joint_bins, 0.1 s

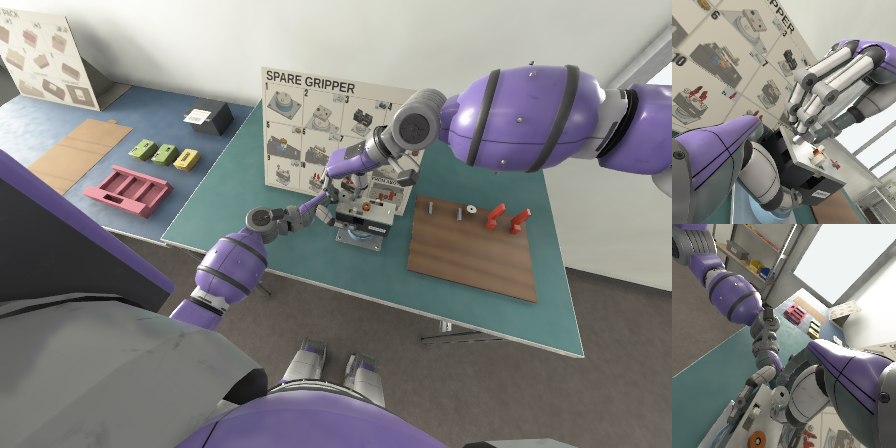R joints 97 23 -106 101 96 -38 -21, 380 77 993, 1 -1 -100, -3 100 -1, 27, tips 15 26 125, 24 68 125, 6 68 125, -10 40 66. L joints 2 15 -6 96 96 -47 -5, 379 47 920, -3 -98 -19, -100 4 0, 50, tips 15 -14 124, 22 -78 125, 4 -79 125, -12 -79 122. Torso joints 525. Base. Head 15 61. Camera 84 17 1403, 47 13 -87, 26 -97 0

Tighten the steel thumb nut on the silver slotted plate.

119 120 143 110 143 98 81 71 128 128 128 128 128 128 128 128 128 128 128 128 128 128 128 129 128 128 129 94 128 128 128 128 128 128 128 128 128 128 128 128 127 128 128 128 128 128
